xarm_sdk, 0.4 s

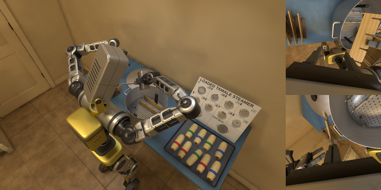R 354 40 310, 1 71 -70, -49 -61 -62, 3. L 338 184 308, -26 -36 -90, -13 -90 40, 73. Base. Camera -181 -513 1109, 47 43 -77, 66 -75 -2
right.set_servo_cartesian([354.4, 40.4, 309.7, -138.4, 19.8, -21.8])
right.set_gripper_position(22)
left.set_servo_cartesian([337.7, 184.2, 308.1, 155.7, 10.6, -13.2])
left.set_gripper_position(561)
base.move(0.0, 0.0, 0.0)

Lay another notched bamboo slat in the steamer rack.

right.set_servo_cartesian([354.3, 40.3, 309.7, -138.4, 19.8, -21.8])
right.set_gripper_position(0)
left.set_servo_cartesian([357.6, 215.8, 294.2, 170.8, 4.3, -11.2])
